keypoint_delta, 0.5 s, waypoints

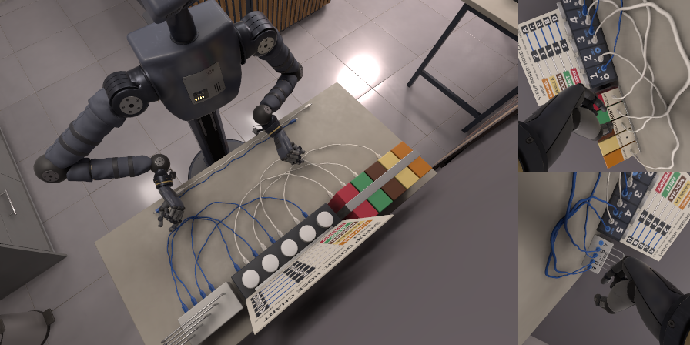R -346 954 193, -37 29 -88, 93 5 -37, 13, tips 15 27 124, 15 67 125, 6 43 74, -10 40 66, -21 39 59. L 149 953 461, 87 48 -8, 12 -6 99, 12, tips 15 -28 124, 15 -66 126, 6 -43 74, -10 -40 66, -21 -39 60. Base. Camera 1937, -2 92 38, 100 2 0

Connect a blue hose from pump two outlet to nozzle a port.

R502506504447543572427543557t500500501i500500500m500500500r500500501l500500500 L536523573459511605494511601t500500500i499500500m500501500r500500500l500500500 B500500500
